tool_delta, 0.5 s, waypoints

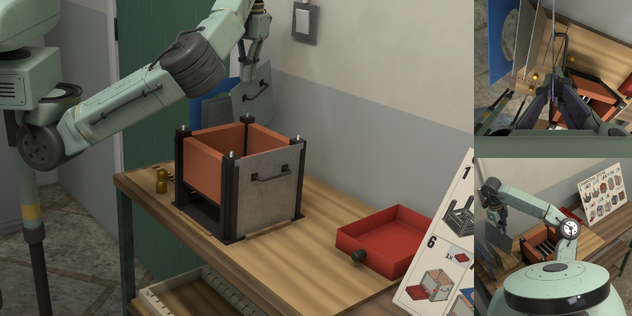R 36 329 1304, -1 100 0, 82 1 -57, 1. Base. Camera 600, 1 39 92, 100 -4 0

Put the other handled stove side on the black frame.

R510570494489505432499 B500500500
